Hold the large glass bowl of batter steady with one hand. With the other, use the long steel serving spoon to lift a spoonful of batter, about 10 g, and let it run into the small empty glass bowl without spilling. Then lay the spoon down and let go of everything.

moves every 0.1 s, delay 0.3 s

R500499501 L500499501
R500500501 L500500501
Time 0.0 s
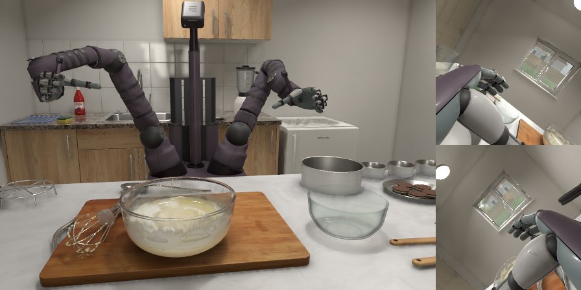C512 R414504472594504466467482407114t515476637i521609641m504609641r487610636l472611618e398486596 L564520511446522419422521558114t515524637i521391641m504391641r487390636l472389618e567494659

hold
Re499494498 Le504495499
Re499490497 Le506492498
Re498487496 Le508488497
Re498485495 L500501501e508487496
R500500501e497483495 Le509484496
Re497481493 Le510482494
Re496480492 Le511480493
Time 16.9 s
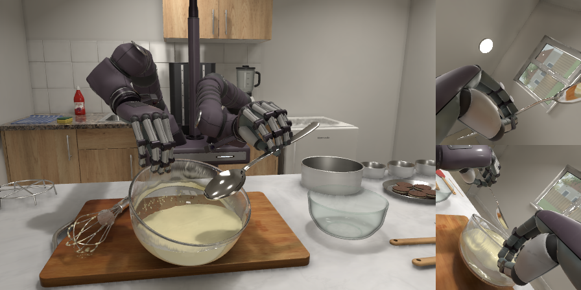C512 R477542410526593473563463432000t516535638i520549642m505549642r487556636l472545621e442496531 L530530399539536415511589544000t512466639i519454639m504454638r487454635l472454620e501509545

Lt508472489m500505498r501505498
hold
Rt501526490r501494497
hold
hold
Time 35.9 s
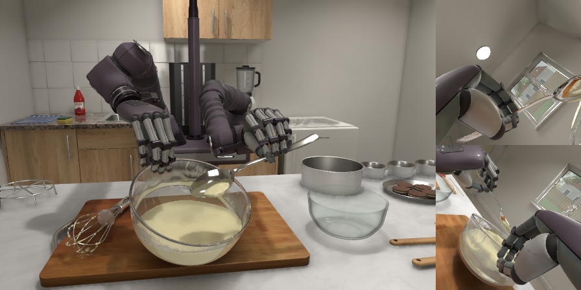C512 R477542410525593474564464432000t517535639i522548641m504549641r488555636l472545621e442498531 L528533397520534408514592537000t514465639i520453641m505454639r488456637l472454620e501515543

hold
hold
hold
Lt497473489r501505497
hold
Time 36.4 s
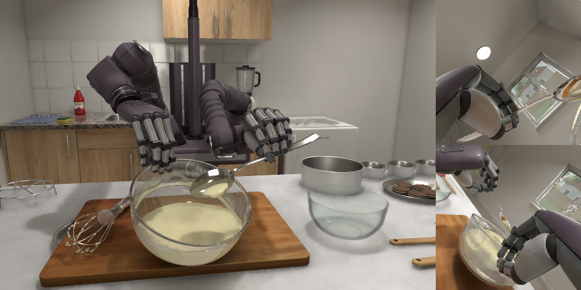C512 R477542410525593474564464432000t517535639i522548641m504549641r488555636l472545621e442498531 L528532397520534408514592537000t514465639i520453641m505454639r488456637l472454620e501515543

hold
hold
hold
hold
hold
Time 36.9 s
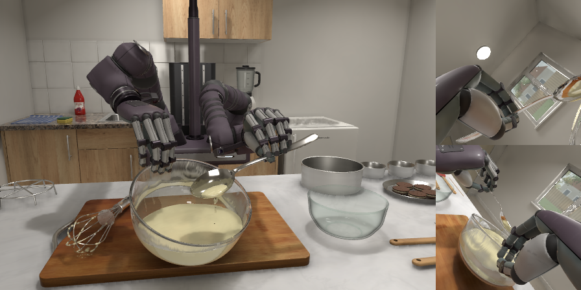C512 R477542410525593474564464432000t517535639i522548641m504549641r488555636l472545621e442498531 L528532397520534408514592537000t515465639i520453641m505454639r488456636l472454620e501515543

hold
hold
Rt502526490r501493496
hold
hold
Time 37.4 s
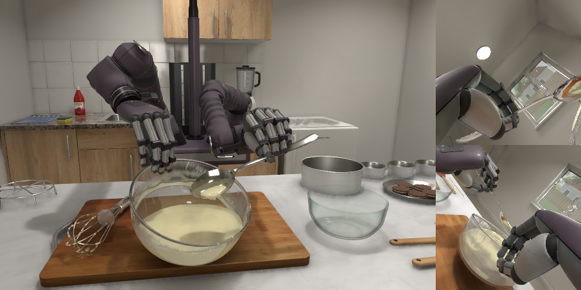C512 R477542410525593474564464432000t517535639i522548641m504549641r488555636l472545621e442498531 L528532397520534408514592537000t515465639i520453641m505454639r488456636l472454620e501515543

hold
hold
hold
hold
hold
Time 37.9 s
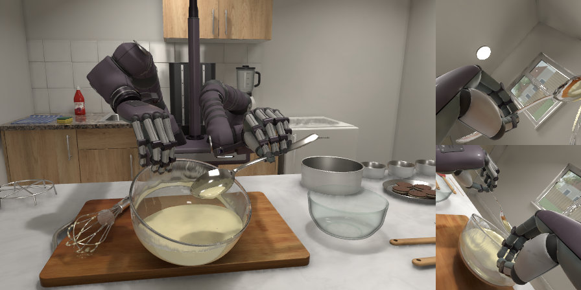C512 R477542410525593474564464432000t516535639i522548641m504549641r488555636l472545621e442498531 L528532397520534408514592537000t515465639i520453641m505454639r488456636l472454620e501515543

hold
hold
hold
hold
hold
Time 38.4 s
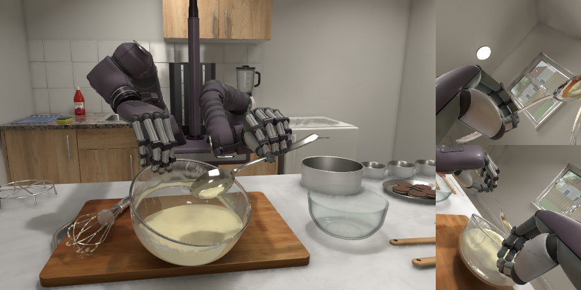C512 R477542410525593474564464432000t516535639i522548641m504549641r488555636l472545621e442498531 L528532397520534408514592537000t515465639i520453641m505454639r488456636l472454620e501515543

hold
hold
hold
hold
hold
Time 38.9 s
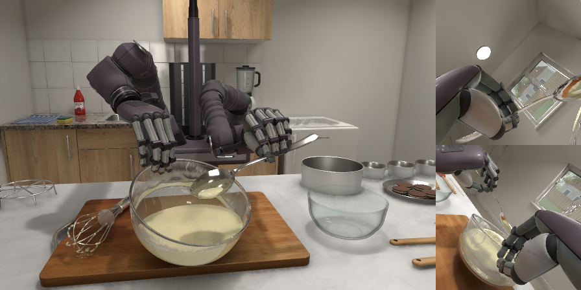C512 R477542410525593474564464432000t516535639i522548641m504549641r488555636l472545621e442498531 L528532397520534408514592537000t515465639i520453641m505454639r488456636l472454620e501515543

hold
hold
hold
Lt498472488i499517491m500507496r500504497
hold
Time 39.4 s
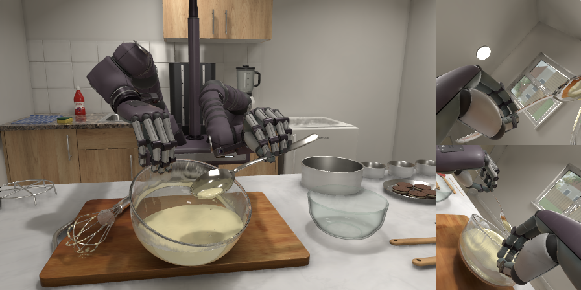C512 R477542410525593474564464432000t516535639i522548641m504549641r488555636l472545621e442498531 L528532397520534408514592537000t515465639i520453641m505454639r488456636l472454620e501515543

Li497514493
Lt499470488i494504498r502506497l501501500
hold
Lt501471488i496511495m500507497
Li496516492r501505497l499501500
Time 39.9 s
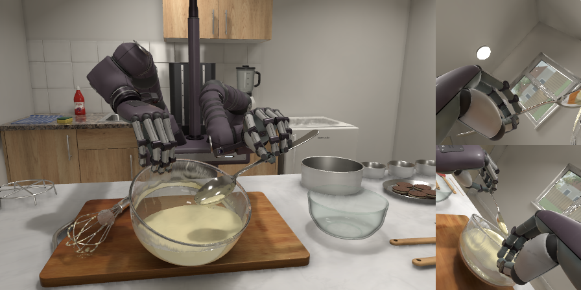C512 R477542410525593474564464432000t516535639i522548641m504549641r488555636l472545621e442498531 L528532397520534408514592537000t513467639i525455640m504454639r487454636l472454620e501515543

hold
hold
Lt502472488i497516491m501507496r501504498l501502499
hold
hold
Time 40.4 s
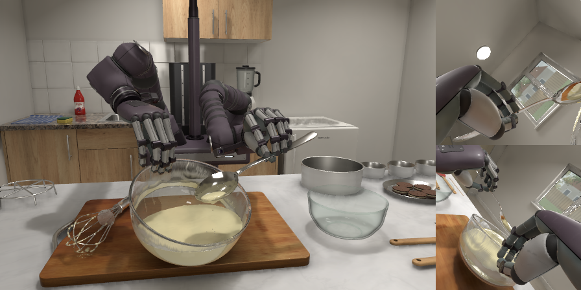C512 R477542410525593474564464432000t516535639i522548641m504549641r488555636l472545621e442498531 L528532397520534408514592537000t513465639i522453641m503454639r488455636l472455620e501515543

Lt502471488i495513493l501501500
hold
Rt501526490
Lt503472488i497516492
hold
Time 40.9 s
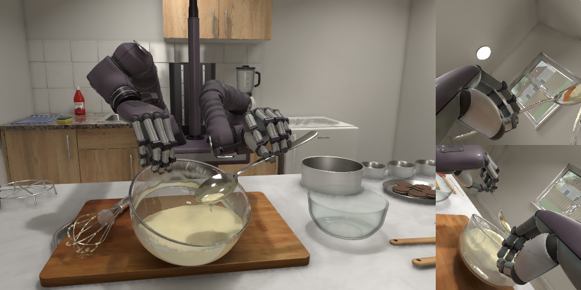C512 R477542410525593474564464432000t516535639i522548641m504549641r488555636l472545621e442498531 L528532397520534408514592537000t513465639i523453640m504454639r488455636l473455620e501515543

hold
hold
Lt504471488i496515492
hold
hold
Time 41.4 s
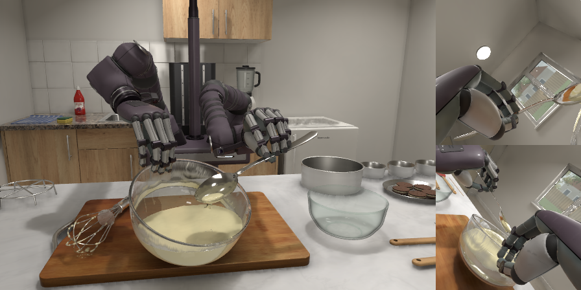C512 R477542410525593474564464432000t516535639i522548641m504549641r488555636l472545621e442498531 L528532397520534408514592537000t513466639i523454640m504454639r488455636l474455621e501515543

Li499518491l499501499
hold
hold
Lt504471488i496513493
hold
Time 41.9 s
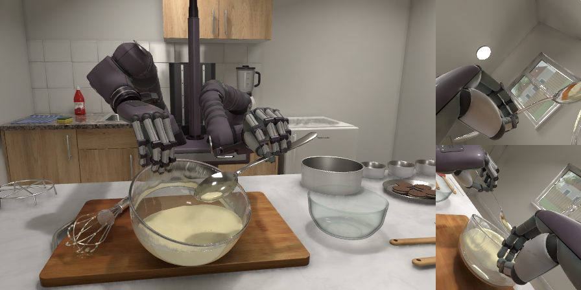C512 R477542410525593474564464432000t516535639i522548641m504549641r488555636l472545621e442498531 L528532397520534408514592537000t514466639i522454640m504454639r488455636l473456620e501515543

hold
Li498516492r500503498l501500500
hold
hold
Li496514493
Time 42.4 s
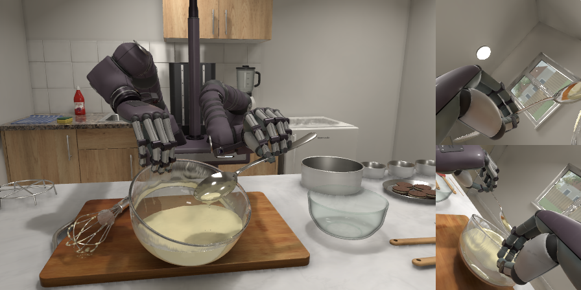C512 R477542410525593474564464432000t516535639i522548641m504549641r488555636l472545621e442498531 L528532397520534408514592537000t514466639i521453640m504454639r488455635l473456620e501515543

hold
hold
hold
hold
hold
